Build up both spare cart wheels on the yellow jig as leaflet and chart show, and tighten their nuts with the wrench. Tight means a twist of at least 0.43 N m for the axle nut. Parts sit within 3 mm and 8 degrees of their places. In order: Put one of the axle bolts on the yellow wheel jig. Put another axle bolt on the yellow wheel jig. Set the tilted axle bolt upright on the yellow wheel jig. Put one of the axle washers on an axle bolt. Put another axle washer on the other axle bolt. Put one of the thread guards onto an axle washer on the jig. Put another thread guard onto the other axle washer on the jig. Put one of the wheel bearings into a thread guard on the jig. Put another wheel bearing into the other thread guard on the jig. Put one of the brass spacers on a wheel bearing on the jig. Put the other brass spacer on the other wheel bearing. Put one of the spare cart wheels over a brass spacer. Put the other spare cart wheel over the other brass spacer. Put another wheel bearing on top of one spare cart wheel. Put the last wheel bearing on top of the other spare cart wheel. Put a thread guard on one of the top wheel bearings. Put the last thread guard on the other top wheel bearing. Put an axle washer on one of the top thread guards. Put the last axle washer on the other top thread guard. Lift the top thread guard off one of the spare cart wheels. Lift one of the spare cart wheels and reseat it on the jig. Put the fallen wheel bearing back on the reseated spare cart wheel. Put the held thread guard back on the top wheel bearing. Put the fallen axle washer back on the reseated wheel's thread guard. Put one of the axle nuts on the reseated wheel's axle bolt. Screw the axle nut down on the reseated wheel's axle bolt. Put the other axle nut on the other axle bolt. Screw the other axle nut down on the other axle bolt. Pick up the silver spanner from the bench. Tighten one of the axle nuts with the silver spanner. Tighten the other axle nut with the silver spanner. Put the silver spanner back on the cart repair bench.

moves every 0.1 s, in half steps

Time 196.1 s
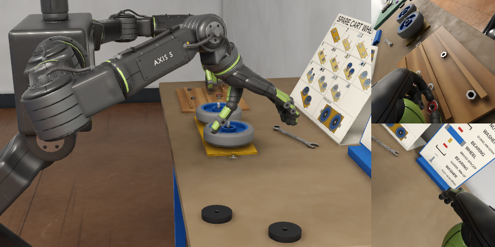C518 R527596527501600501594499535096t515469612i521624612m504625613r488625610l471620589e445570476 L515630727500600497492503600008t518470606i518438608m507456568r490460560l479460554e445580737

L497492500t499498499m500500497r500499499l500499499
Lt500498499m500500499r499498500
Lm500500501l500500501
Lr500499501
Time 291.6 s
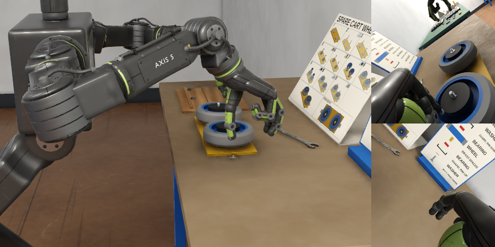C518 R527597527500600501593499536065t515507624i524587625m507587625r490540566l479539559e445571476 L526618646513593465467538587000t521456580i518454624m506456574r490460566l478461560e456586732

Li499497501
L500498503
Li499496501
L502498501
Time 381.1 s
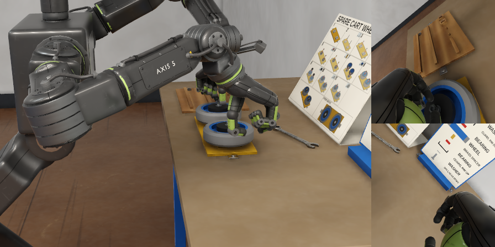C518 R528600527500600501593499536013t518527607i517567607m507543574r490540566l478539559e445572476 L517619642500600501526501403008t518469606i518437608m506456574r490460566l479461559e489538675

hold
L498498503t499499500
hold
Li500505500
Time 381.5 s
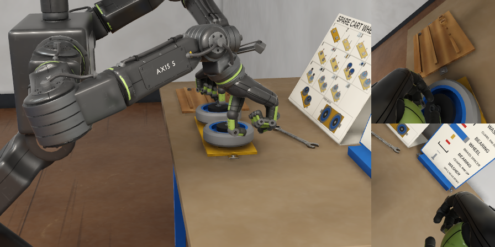C518 R528600527500600501593499536013t518527607i517567607m507543574r490540566l478539559e445572476 L517619642500600501526500403008t517469607i518437608m506456574r490460566l479461559e489538676

L497498500t501500500
L497498498500502500500t501500500i501505500
L498498499500508500500i500505500
L497498500500514500500i501505500
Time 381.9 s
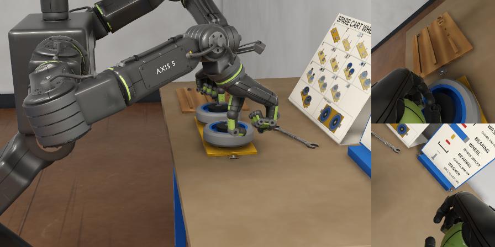C518 R528600527500600501593499536013t518527607i517567607m507543574r490540566l478539559e445572476 L517619642500600501522501402005t518469607i518443608m506456574r490460566l479461559e489538675

L499498502498530499500t500499499i500500499
L499498502498550499500t500496498i501501498m500500499r500500499l500500499
L499498504500576500500t500493497i501504497m500500497r500500497l500500497e483478522
L500500503500598500500
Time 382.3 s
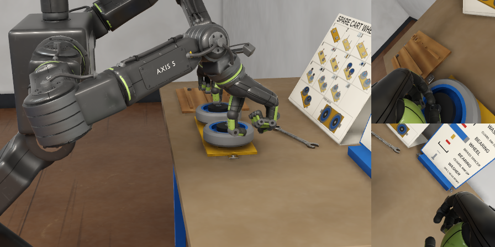C518 R528600526500600501593499536013t518527607i517567607m507543574r490540566l478539559e445572476 L517619642500600500476500403002t518467606i519443608m507456572r490460564l479460557e487535679

L500500503500606500500i501506497m500500497r500500497l501500498
L500500503500608500500t500496498m500500497r500500497l501499498e468486566
L500500503500608500500m500500497l500499498
L500500503500608500500m500500497r500500497l500500498e457504590
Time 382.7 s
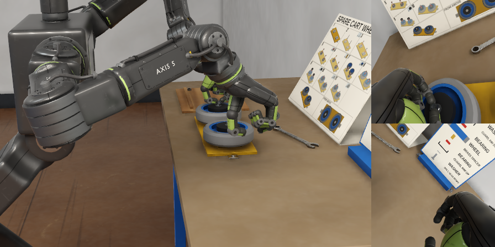C518 R528600527500600501593499536013t518527607i517567607m507543574r490540566l478539559e445573476 L517619642500600500413500451002t518466606i519443608m507456568r491460560l479460554e480533693

L500500503500608500500m500500497l500500498
L499500502500606500500m500500497r500499497l500499498e447522593
L500500500500602500500
L500502500499596502500m500500497l500499498e455510553
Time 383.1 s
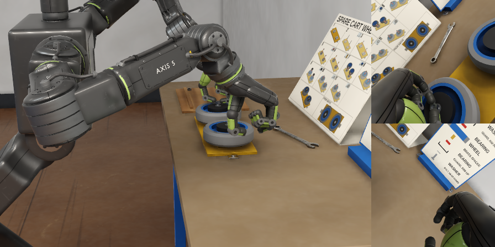C518 R528600527500600501593499536013t518527607i517567607m507543574r490540566l478539559e445572476 L517619642499600501404499528002t518466606i519443608m507456565r491459557l479459552e469537712

L499502502497582500500m500499498r499499499e465492526
L499500502498566499500
L502500501500554500500e494514515
L503500502500552500500i500506497r500499499e500546530
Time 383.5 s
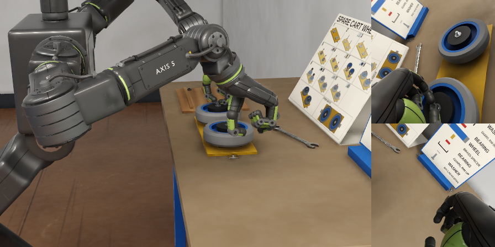C518 R528600526500600501593499536013t518527607i517567607m507543574r490540566l478539559e445572476 L518619641499600501428499570003t518466606i519442608m507455563r490458557l478458551e464537717

L502500501500556500500e505570536
L499500502500560500500e510584533
L499500502500562500500e516592525
L497500500498566499500e522588511
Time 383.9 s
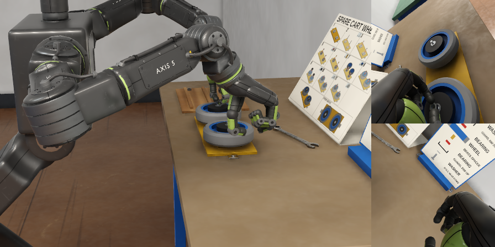C518 R528600527500600501593499536013t518527607i517567607m507543574r490540566l478539559e445572476 L518619641499600500466499594003t518466606i518442608m507455563r490458556l478458551e466554723

L497500500500584500500e534578491
L497500500500602500500
L497500500500608500500
L496500499500610500500
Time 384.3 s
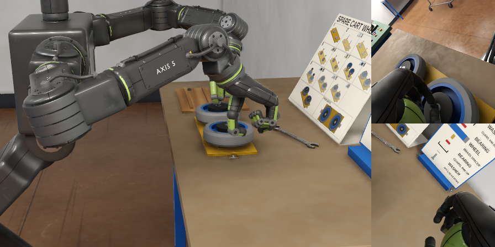C518 R528600527500600501593499536013t518527607i517567607m507543574r490540566l478539559e445573476 L518619641500600500539500592003t518466606i518442608m507455563r490458556l478458551e476567717

L496500499500612500500e566508419
L496500499500610500500e559494415
L494500501501610498500e552490414
L496500502501610498500e540490420
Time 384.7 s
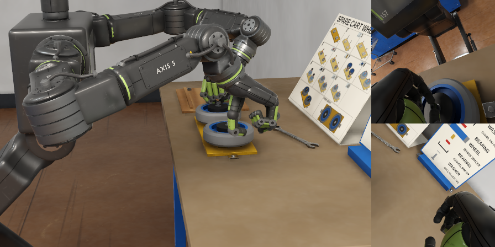C518 R528600527500600501593499536013t518527607i517567607m507543574r490540566l478539559e445572476 L517619640500600499594501533003t518466606i518442608m507455563r490458556l478458551e489567700

L496500502501608498500e532476424
L495500504501604498500e520446430
L496500505501586498500e511440443
L498500506501560498500
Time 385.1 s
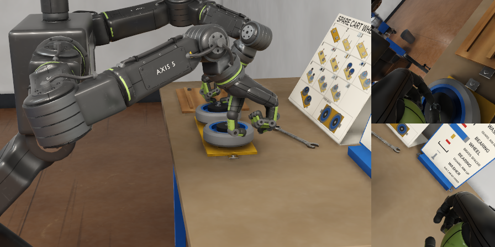C518 R528600526500600501593499536013t518527607i517567607m507543574r490540566l478539559e445573476 L517619641500600500594500465003t518466606i518442608m507455563r490458556l478458551e493559686

L499500504501530498500e503482480
hold
hold
Lt500497499i501506497r500499500
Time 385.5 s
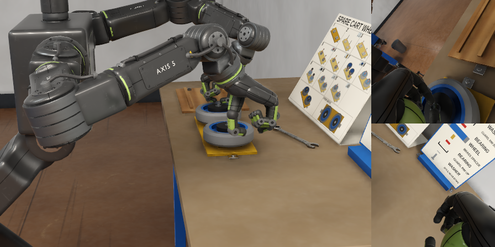C518 R528600527500600501593499536013t518527607i517567607m507543574r490540566l478539559e445572476 L517619641500600500591500457003t518466606i518442608m507455563r490458556l478458551e494556684

L499500502500494500500t500499499i501503498
L499500502500486500500t500501500i500499500r500501500
L499500502501468498500t500503500i500497500r500501500
L499500502501448498500t500504501i499496500
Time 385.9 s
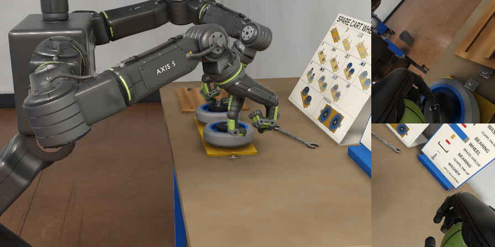C518 R528600527500600501593499536013t518527607i517567607m507543574r490540566l478539559e445573476 L517619641500600501597500474006t518468606i518441608m507455563r490458556l478458551e493557685

L499498502498424499500e489506537
L499498502498402499500t499500500i500497500m500501504r500501502l500502502
L499498502500392500500i500498500m500500506r500501506l500502505e471500568
L499498502500392500500m500500506l500501504
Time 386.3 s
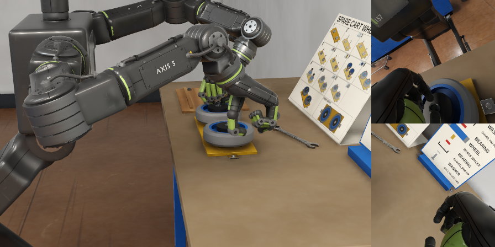C518 R528600527500600501593499536013t518527607i517567607m507543574r490540566l478539559e445572476 L517619641500600501589500545008t517469606i518437608m507456568r490459560l478460554e489558696

L502496501498392499500m500500506l500500503e454492578
L502498501498392499500m500501505r500500502e444484578
L500498503498392499500r500500502l500500502
L499496504498392499500r500500502e436468562
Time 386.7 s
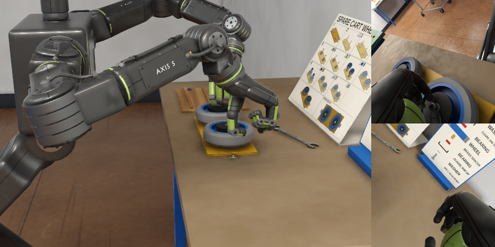C518 R528600527500600501593499536013t518527607i517567607m507543574r490540566l478539559e445572476 L518619641499600501528499596008t517469606i518437608m507457573r490459563l478460557e478555713

L499496504498396499500r500500502l500500502
L499498502498400499500r500500502e448438523
L499498502498422499500m500500501l501500501
L499496502498450499500l501500501
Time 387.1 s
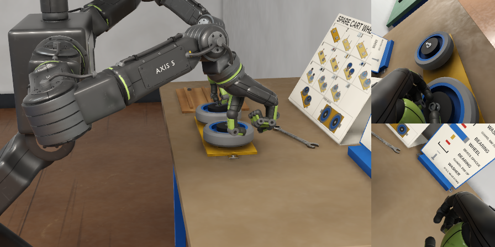C518 R528600527500600501593499536013t518527607i517567607m507543574r490540566l478539559e445572476 L518619642500600500464500593008t517469606i518437608m507457574r490459565l478460558e467543718

L499498502500462500500
L499498502500464500500l500501501
L499498502500466500500
L498498503500466500500e493444460
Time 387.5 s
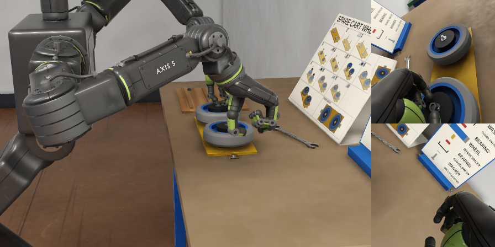C518 R528600527500600501593499536013t518527607i517567607m507543574r490540566l478539559e445572476 L518619642500600500441500580008t517469606i518437608m507457574r490459566l478461560e465532712

L498498503500466500500e494466475
L498498503500464500500e497484488
L498498503500464500500e499494494
L499498502500464500500e502510507
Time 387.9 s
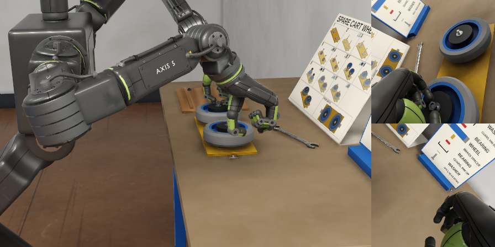C518 R528600527500600501593499536013t518527607i517567607m507543574r490540566l478539559e445572476 L518619642499600500422499562008t517469606i518437608m507457574r490459566l478461560e464527709

L499498502500464500500e507526518
L499498504500462500500e509532522
L499498504500452500500e517540518
L499498504501428498500e532536497
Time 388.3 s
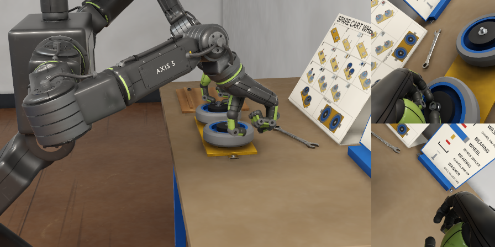C518 R528600527500600501593499536013t518527607i517567607m507543574r490540566l478539559e445572476 L518619642499600500405499532008t517469606i518437608m507457574r490459566l478461560e466534713

L498498506501406498500e550526470
L498498503500396500500
L496500502500392500500
L496500502501390498500e555486401
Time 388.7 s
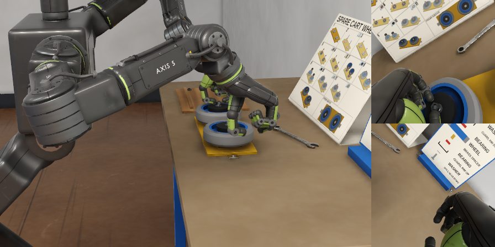C518 R528600527500600501593499536013t518527607i517567607m507543574r490540566l478539559e445572476 L517619643500600500410500456008t517469606i518437608m507457574r490459566l478461560e477536702

L496498502501390498500
L494498501502390501500e539502415
L494500501500392503500t501500500
L496500499499392502500
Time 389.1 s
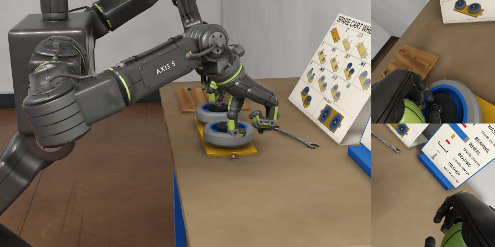C518 R528600526500600501593499535013t518527607i517567607m507543574r490540566l478539559e445572476 L517619643501600500471500404008t517469606i518437608m507457574r490459566l478461560e486537684

L496500499500398500500e523520452
L496500499502418501500
L497500500499442502500e504494468
L499500502499472502500
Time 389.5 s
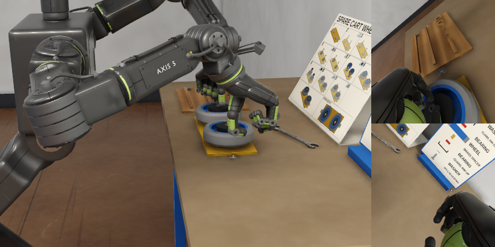C518 R528600527500600501593499536013t518527607i517567607m507543574r490540566l478539559e445572476 L517619642500600501525501403008t518470606i518437608m507457574r490459566l478461560e489539676

L499496502500492500500t500499500
L496498502
hold
Li500505500
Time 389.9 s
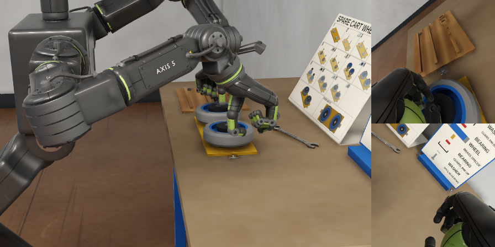C518 R528600527500600501593499536013t518527607i517567607m507543574r490540566l478539559e445572476 L517619642500600501526501404008t518469607i518437608m507457574r490459566l478461560e489538675

L498498499498502499500t499500500
L498498499498504499500i501505500
L498498499500508500500i501505500
L497498500500516500500i500505500
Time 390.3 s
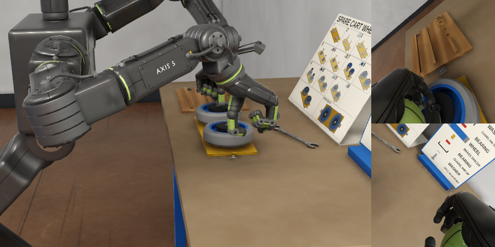C518 R528600527500600501593499536013t518527607i517567607m507543574r490540566l478539559e445572476 L517619642500600501522501402004t517469607i519443608m507457574r490459566l478461560e489538675

L499498502500534500500t501499500i500500499
L498498503500556500500t501496498i500501498m500500499l500500499e489482512
L499498504500582500500t501494497i501504497m500500497r500500497l501500497
L499498504500600500500t500494497i501506497e485500554
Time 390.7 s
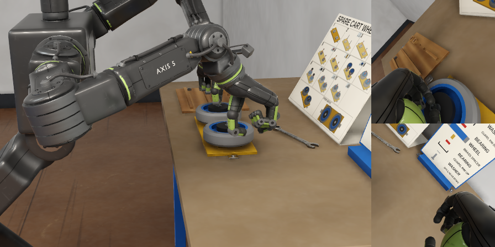C518 R528600526500600501593499536013t518527607i517567607m507543574r490540566l478539559e445572476 L517619642500600501472500404002t518467606i518443607m507457572r490459564l479461558e487535679

L500498503498608499500m500500497r500500497l501499497
L500500503498606499500i501507497m500500497r500500497l501499497
L500498503500608500500m500500497
L502498501500608500500m500500497r500500497l500500498e454506591
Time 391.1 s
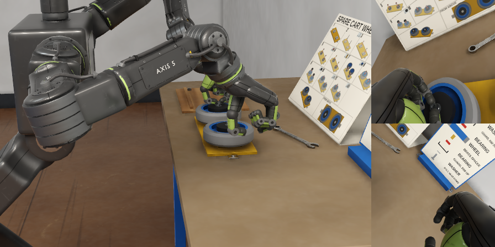C518 R528600527500600501593499536013t518527607i517567607m507543574r490540566l478539559e445572476 L517619642499600500410499455002t518467606i518443608m507457569r491459561l479460554e481536696

L502500501500606500500
L500500500500604500500m500500497r499500497l500500498e444520588
L499500502498596499500
L499500502498588499500t499495498m500500497r500499498l500499498e456514552
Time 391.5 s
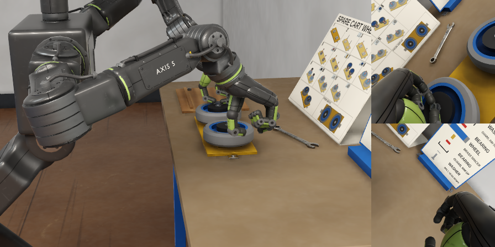C518 R528600527500600501593499536013t518527607i517567607m507543574r490540566l478539559e445573476 L518619642500600500404500529002t518466606i518443608m507457565r490460558l479460552e469540714

L499500502500578500500
L500500500500566500500
L500500500500558500500m500499499r499499499l500499499
L499500502500556500500e499538522
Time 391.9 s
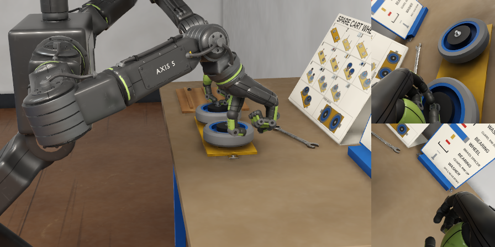C518 R528600526500600501593499536013t518527607i517567607m507543574r490540566l478539559e445572476 L518619642499600501429499571002t517466606i518443608m507456564r490458556l478459551e464541719

L499500502500560500500e504570531
L500500503500564500500e511582526
L499500502498564499500e516584515
L497500500498572499500e526588502
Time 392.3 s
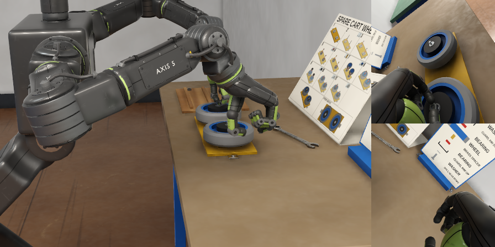C518 R528600527500600501593499536013t518527607i517567607m507543574r490540566l478539559e445573476 L518619641499600500469500595002t517466606i518443608m507456563r490458556l478458551e467557724

L497500500500588500500
L497500500500600500500
L496500499500608500500
L496500499500610500500
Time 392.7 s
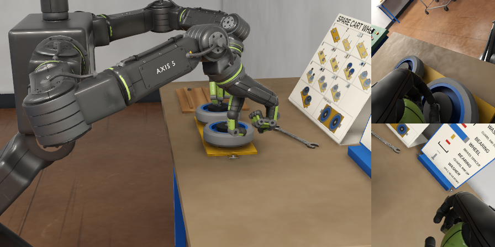C518 R528600527500600501593499536013t518527607i517567607m507543574r490540566l478539559e445572476 L518619641499600500544500590002t517466607i518443608m507456563r490458556l478458551e477569716

L496500499500610497500e561506423
L494500501500608497500e553488420
Re500498500 L496500502501610498500
L496500502503610500500
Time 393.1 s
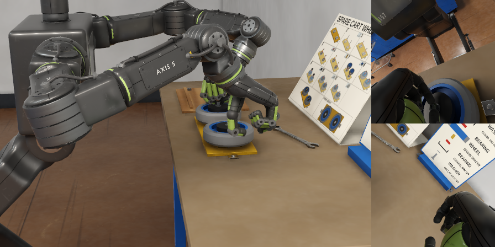C518 R528600526500600501593499536013t518527607i517567607m507543574r490540566l478539559e445573476 L517619641500600499596500529002t517467607i518443608m507456563r490458556l478458551e489568699

L496500502501610498500e532462421
L496500502501600498500e517434430
L496498505501580498500e509444449
L496498505503554500500e504468468
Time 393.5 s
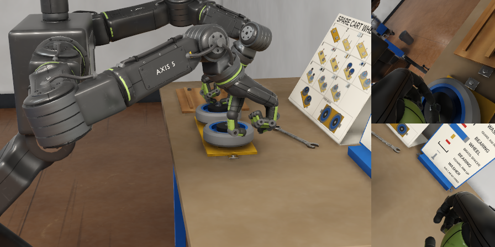C518 R528600526500600501593499536013t518527607i517567607m507543574r490540566l478539559e445573476 L517619641500600500593500464002t517467607i518443608m507456563r490458556l478458551e493559686

L499500504501526498500
hold
hold
hold
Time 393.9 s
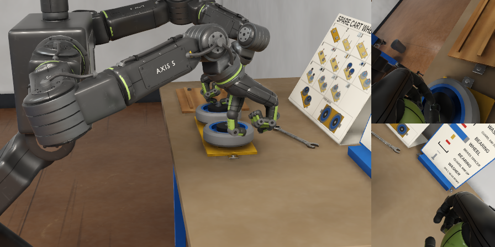C518 R528600527500600501593499536013t518527607i517567607m507543574r490540566l478539559e445572476 L517619641500600500590500457002t517467607i518443608m507456563r490458556l478458551e494557684

L499500502500494500500t500497498i501504498r500499500
L499500502500486500500t500499500i500501500r500499500
L499500502500468500500t500502500i500498500r500501500
L499500502500448500500t500505502i499496500r500501500e494502518
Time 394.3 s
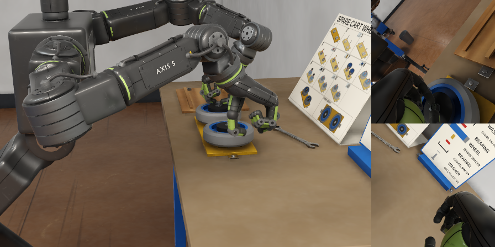C518 R528600527500600501593499536013t518527607i517567607m507543574r490540566l478539559e445572476 L517619641500600500597500474004t517468607i518442608m507456563r490458556l478458551e494558685

L499500502500424500500t500504500
L499498502500404500500i499496500m500500501l500500501e480500553
L499496502498394499500t501499499m500501505r500502503l500501503
L500496503498392499500m500500506r500501506l501503504e462496577
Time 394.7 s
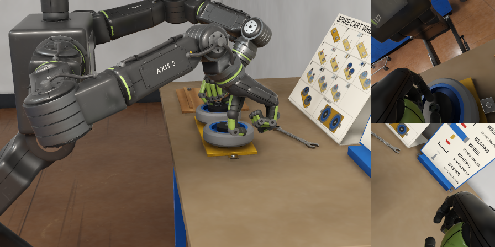C518 R528600527500600501593499536013t518527607i517567607m507543574r490540566l478539559e445572476 L517619641500600500589500545009t517470607i518437608m507456566r490460558l478459552e489558696

L500498503500390500500m500500506l500501504
L502498501500390500500m499500506r500500503l500500502e445484576
L500498503498392499500r500500502l501500502
L500496503498392499500r500500502l501500502e436466562
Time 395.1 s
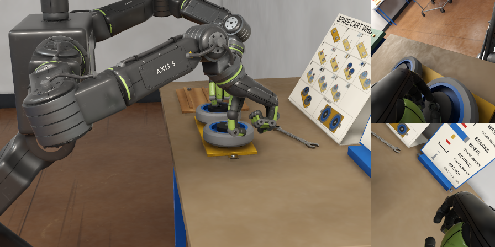C518 R528600527500600501593499536013t518527607i517567607m507543574r490540566l478539559e445572476 L518620641499600501527499596008t518470607i518437608m506457573r490460563l478461556e478555713

L498496503498396499500m500500501r500500502
L498498503500402497500r500500502l500500502e448438523
L499498502498422499500m500500501r500500502
L499496502498450499500l500500502
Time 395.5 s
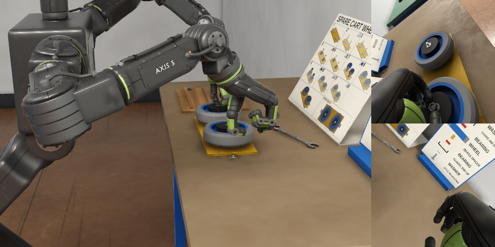C518 R528600527500600501593499536013t518527607i517567607m507543574r490540566l478539559e445572476 L518619641500600500464500593008t518470607i518436608m506457574r490460565l478461558e467543718

L499498502500464500500e486442475
L499498502500466500500
L499498502500464500500e493440460
L498498503500466500500e494458468
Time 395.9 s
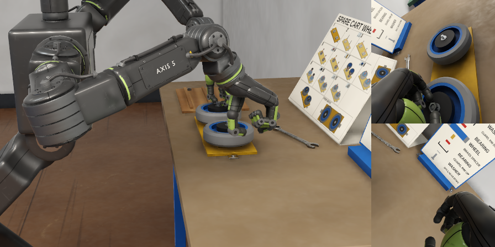C518 R528600526500600501593499536013t518527607i517567607m507543574r490540566l478539559e445572476 L518619642500600500440500580008t518470607i518436608m506457574r490460566l478460559e465530711

L498498503500466500500e495478484
L498498503500464500500e496488492
L498498503500464500500e500496497
L498498503500464500500e504512508
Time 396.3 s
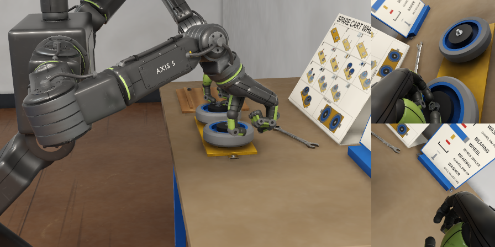C518 R528600527500600501593499536013t518527607i517567607m507543574r490540566l478539559e445572476 L518620642499600500422499562008t518470607i518436608m506457574r490460566l478460559e464527709

L499498502500464500500e506526519
L500498503500462500500e510534520
L499500504500450500500e517542518
L498498506500426500500
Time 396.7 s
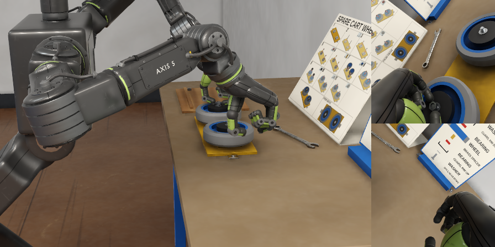C518 R528600527500600501593499536013t518527607i517567607m507543574r490540566l478539559e445572476 L518620642499600500405499531008t518470607i518436608m506457574r490460566l478460559e466534713

L498498506500406500500e548524469
L498496503501396498500
L496500502501392498500
L497500500500390500500e555490404
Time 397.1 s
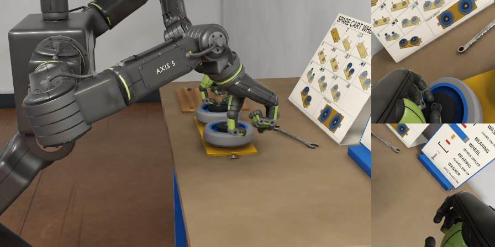C518 R528600527500600501593499536013t518527607i517567607m507543574r490540566l478539559e445572476 L518619643500600500410500456008t518470607i518436608m506457574r490460566l478460559e478536702

L496500502500390500500
L494498501502390501500t500499499
L494500501502392501500e534510425
L496500499502390501500
